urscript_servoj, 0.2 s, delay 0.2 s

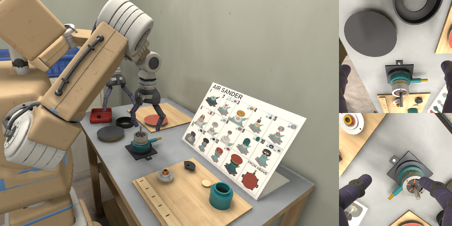R joints 146 4 -125 99 -52 47 56, 378 -108 156, 0 1 -100, -63 78 1, 68, tips 0 -43 146, 0 42 146. L joints 129 36 -106 110 -62 32 -7, 381 155 137, 0 -34 -94, 100 -1 0, 126, tips 0 75 146, 0 -74 147. Torso joints 370. Base. Camera 39 -721 524, 53 74 -41, 83 -56 5
servoj([2.5509, 0.0755, -2.1764, 1.7228, -0.9037, 0.8218, 0.9740]) # right
rq_move(118) # right
set_thumb([0.000, -0.043, 0.146]) # right
set_index([0.000, 0.042, 0.146]) # right
servoj([2.2446, 0.6267, -1.8516, 1.9272, -1.0907, 0.5561, -0.1308]) # left
rq_move(0) # left
set_thumb([0.000, 0.075, 0.146]) # left
set_index([0.000, -0.074, 0.147]) # left
set_torso([0.370])
set_base([0.000, 0.000, 0.0000])

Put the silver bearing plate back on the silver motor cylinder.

servoj([2.5557, 0.1981, -2.2098, 1.8127, -0.9429, 0.7724, 0.2606]) # right
set_thumb([0.000, -0.042, 0.146]) # right
servoj([2.2458, 0.6259, -1.8513, 1.9267, -1.0915, 0.5569, -0.1305]) # left
